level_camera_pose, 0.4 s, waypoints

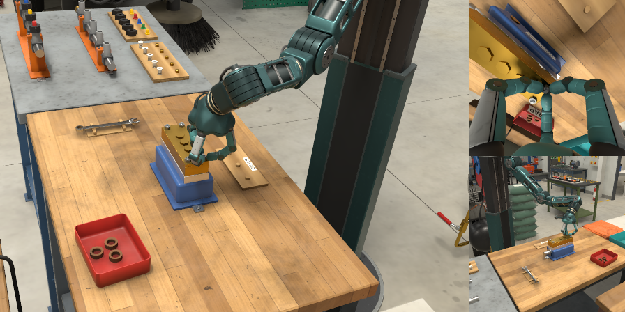R -9 692 1020, -12 99 6, 58 11 -81, 13, tips 0 -16 136, 12 7 136, -12 7 136. Base. Camera 807, 5 55 83, 100 -9 0
R498673505488599506558511419013t500500500i500500500m500500500 B500500500

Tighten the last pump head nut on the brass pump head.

R498673505488599493599511498014t500499500 B500500501
